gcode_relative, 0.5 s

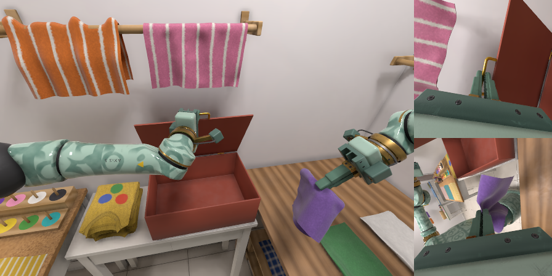R 436 -275 336, -11 71 -70, 10 -69 -72, 3. L 645 34 413, 98 -18 -1, -1 0 -100, 7. Base. Head 0 34. Camera 159 0 661, 82 0 -57, 0 -100 0

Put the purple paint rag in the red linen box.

T1 G91 G1 X0.0 Y0.0 Z0.0 A0.0 B0.0 C0.0 S0.6
T2 G91 G1 X44.7 Y7.6 Z14.3 A0.9 B-6.3 C-0.4 S5.4
